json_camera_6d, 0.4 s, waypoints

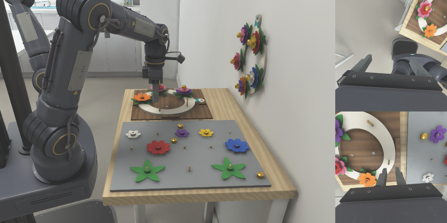R -43 -53 954, -1 89 47, 6 47 -88, 23. L -265 -335 1108, -1 89 46, 37 44 -82, 110. Base. Camera 473, 1 -89 -47
{"right": {"position": [-0.043, -0.053, 0.954], "rotation": [0.998, -0.015, 0.058, 0.058, 0.465, -0.883], "gripper": 0.023}, "left": {"position": [-0.265, -0.335, 1.108], "rotation": [0.930, -0.159, 0.330, 0.367, 0.435, -0.822], "gripper": 0.110}, "base": [0.000, 0.000, 0.000]}

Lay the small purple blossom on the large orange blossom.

{"right": {"position": [0.041, 0.025, 0.841], "rotation": [0.998, -0.016, 0.057, 0.058, 0.462, -0.885], "gripper": 0.023}, "left": {"position": [-0.265, -0.335, 1.107], "rotation": [0.930, -0.159, 0.331, 0.367, 0.436, -0.822], "gripper": 0.110}, "base": [0.000, 0.000, 0.000]}
